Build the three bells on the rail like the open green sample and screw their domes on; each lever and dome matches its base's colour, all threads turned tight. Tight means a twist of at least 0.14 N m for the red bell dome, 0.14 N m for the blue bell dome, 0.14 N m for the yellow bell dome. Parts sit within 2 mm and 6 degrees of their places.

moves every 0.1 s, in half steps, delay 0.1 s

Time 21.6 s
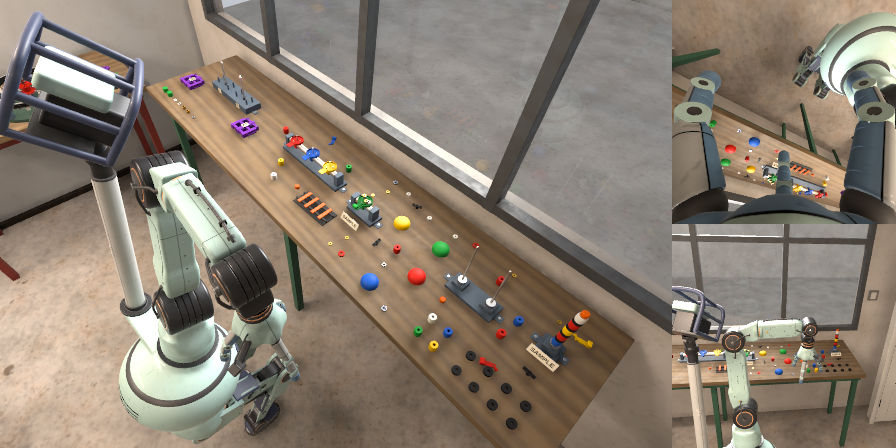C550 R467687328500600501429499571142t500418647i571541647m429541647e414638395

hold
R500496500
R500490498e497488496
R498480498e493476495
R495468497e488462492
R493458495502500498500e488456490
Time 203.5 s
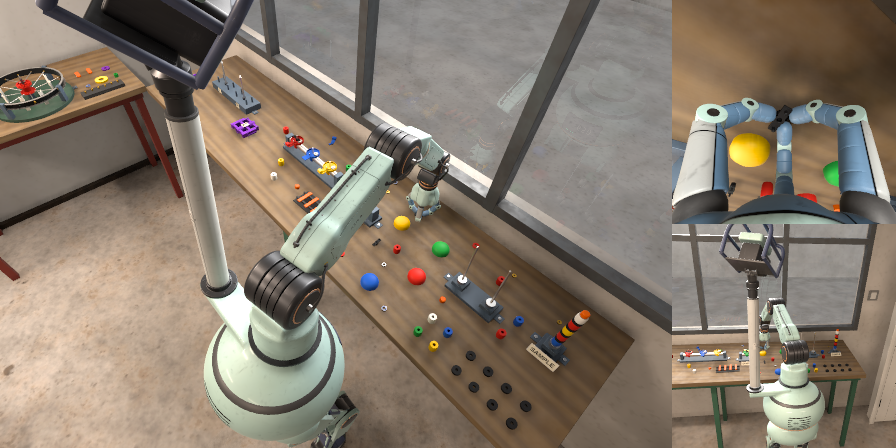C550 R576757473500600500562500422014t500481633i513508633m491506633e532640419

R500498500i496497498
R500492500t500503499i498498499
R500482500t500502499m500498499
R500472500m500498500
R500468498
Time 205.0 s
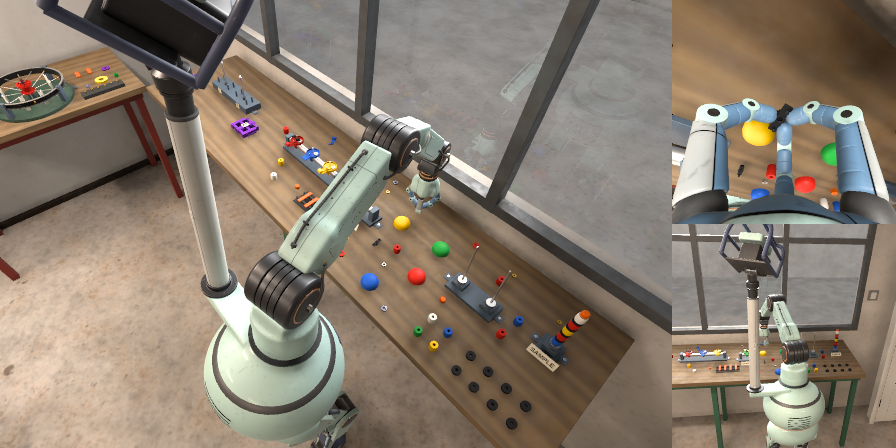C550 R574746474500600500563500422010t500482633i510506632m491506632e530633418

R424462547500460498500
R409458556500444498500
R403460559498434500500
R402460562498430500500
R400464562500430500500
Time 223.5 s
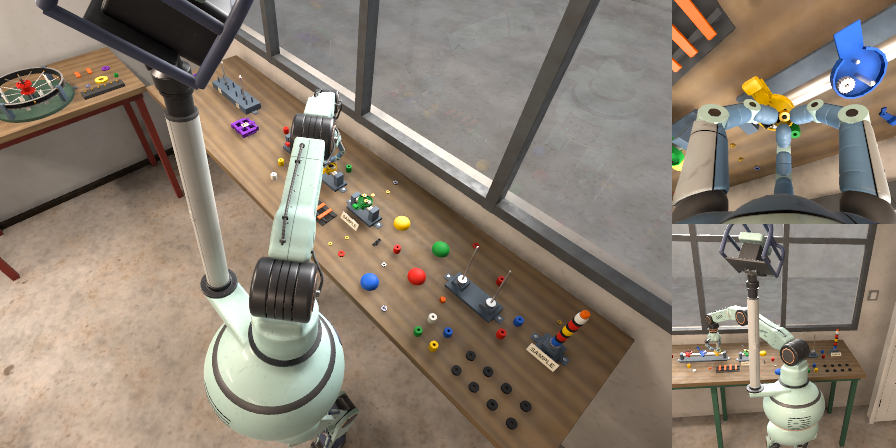C550 R496738522500600500533500594018t500483632i515509632m485508632e487646440

Rt500499501
R500492500
R500482500
R500470500
R500464500
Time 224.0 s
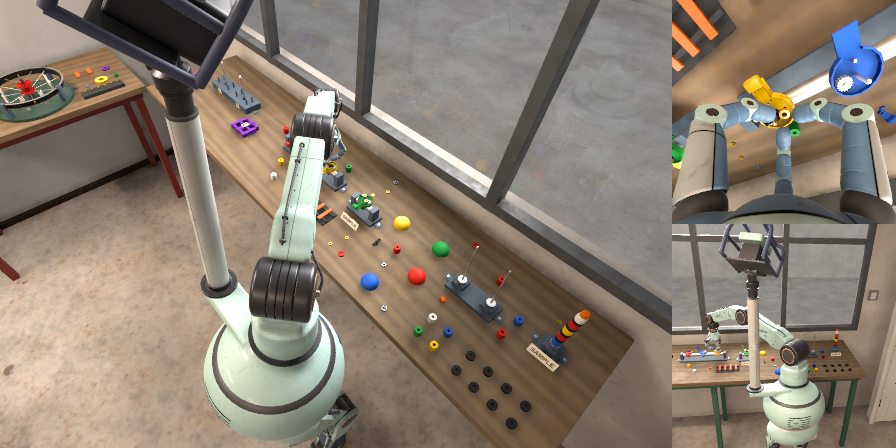C550 R496737522500600500533500594022t500481633i516509632m483509632e487645440

R500468500
R500474498
R500484500
hold
hold
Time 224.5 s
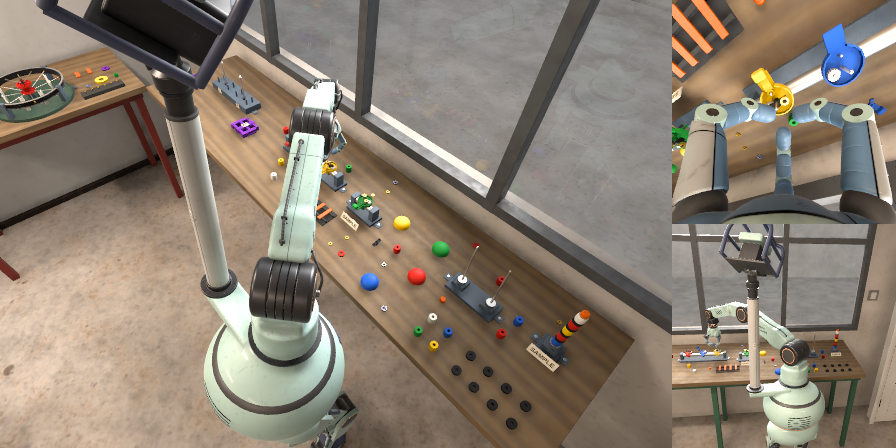C550 R496729522500600500533500594022t500481633i517509632m483509632e487642439

hold
hold
B500498500
B499493500
B498486500
B496479500
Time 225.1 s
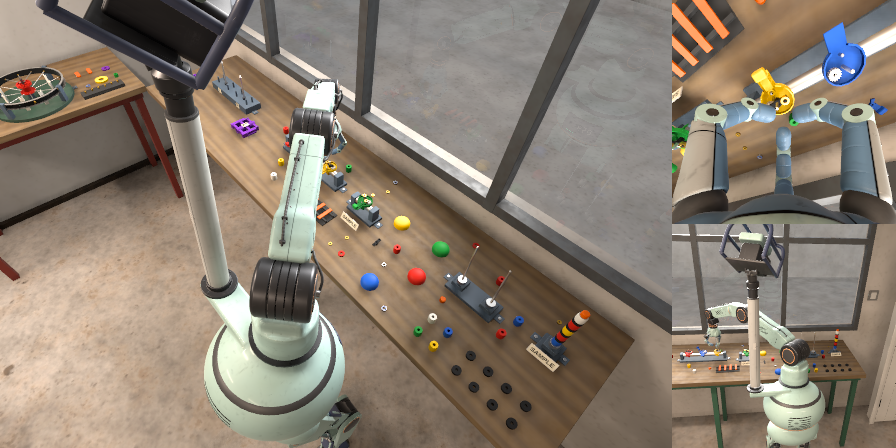C550 R496729521500600500533500594022t500481633i517509632m483509632e488642438

B495474500
B495470500
B495467500
B495466500
B495468500
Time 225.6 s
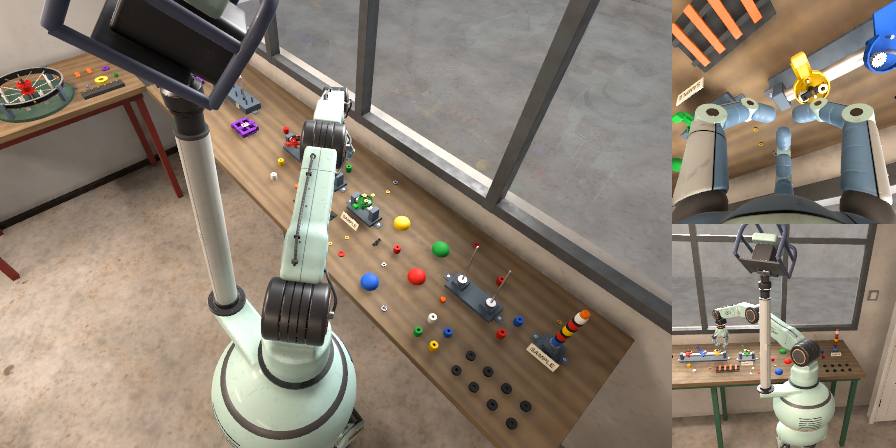C550 R505729507500600500533500594022t500481633i517509632m483509632e498642422

B495472500
B496476500
B497482500
B499489500
hold
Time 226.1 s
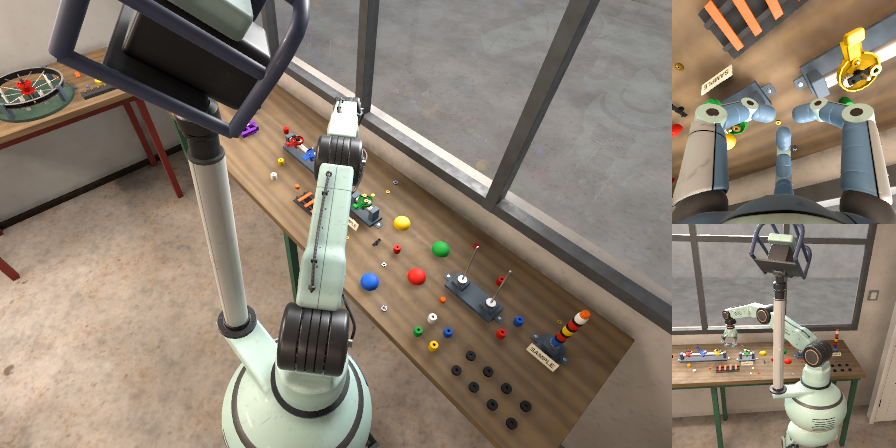C550 R512729496500600500533500594022t500481633i517509632m483509632e503642413

hold
hold
hold
hold
hold
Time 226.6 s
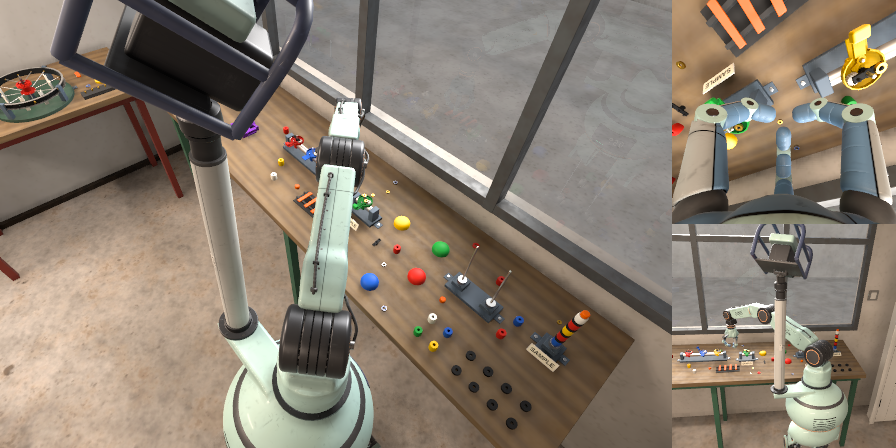C550 R512729496500600500533500594022t500481633i517509632m483509632e504642413

hold
R512496490t500499500m499501500
R528490476
R551482458500502500500
R569478444500506500500
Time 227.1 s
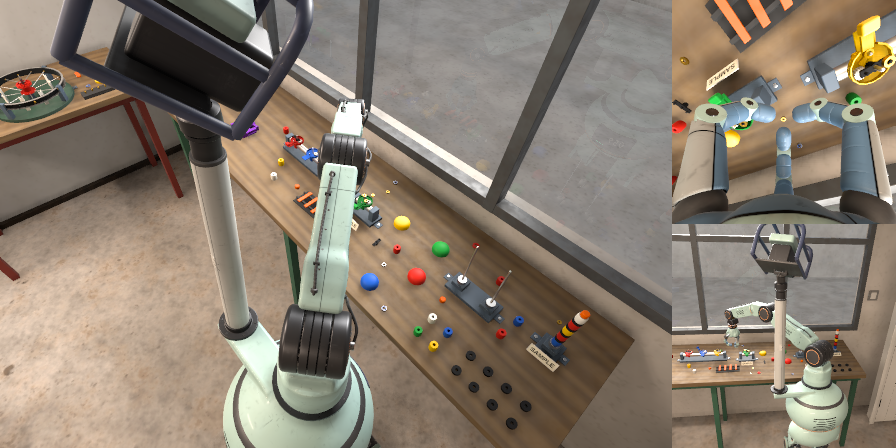C550 R517728492500600500533500594023t500480633i517509632m483510632e507635409

R584472431500510500500
R591468423500514500500
R594466419498518500500
R596468418498522500500
R597468420498522500500
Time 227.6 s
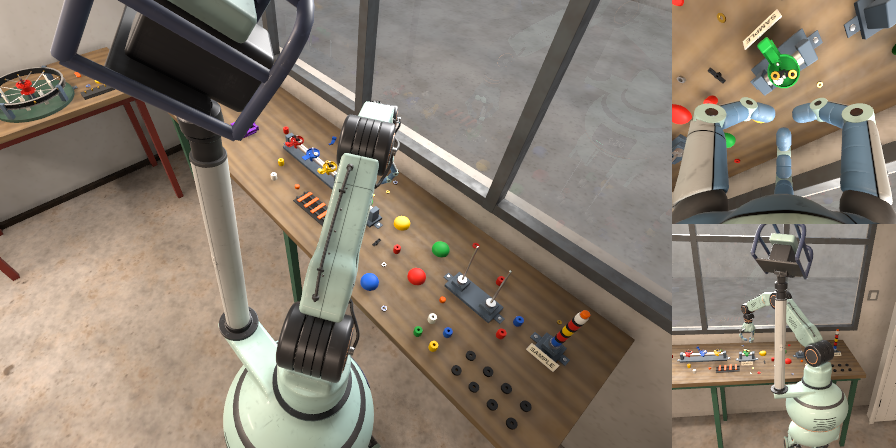C550 R538721474500600501543499590023t500480633i517509632m482510632e517619399

R595468423500522500500
R595468421500524498500
R597470420498524498500
R597472420498522500500
R597472420498522500500
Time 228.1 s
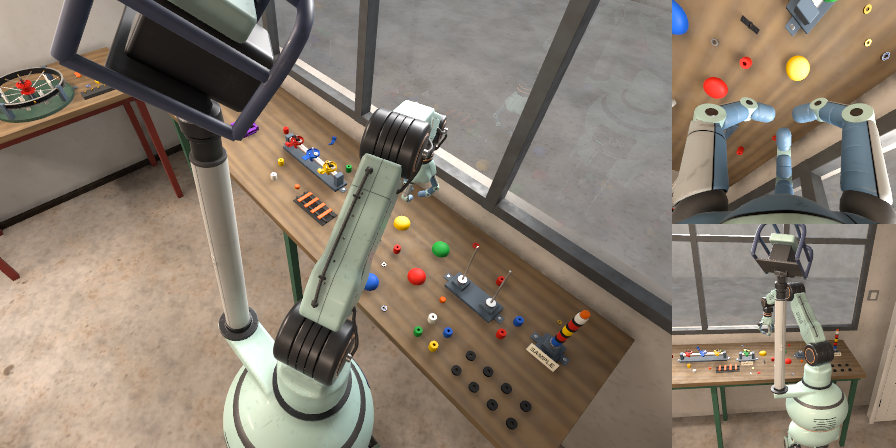C550 R566711451500600501563500577023t500480633i517509632m482510632e530606382

R596472418498524498500
R594474419500524498500
R596472418500524500500
R597472420498524500500
R599476420498522500500
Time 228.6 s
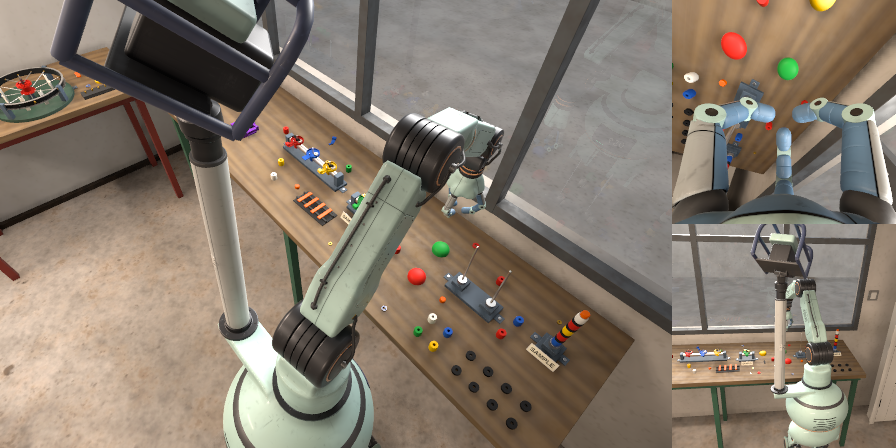C550 R592704428500600501579500561023t500480633i517509632m482510632e539603370

R597484420500522498500
R596492418500524498500
R600498416500524498500
R600502418498522500500
R598504418498522500500
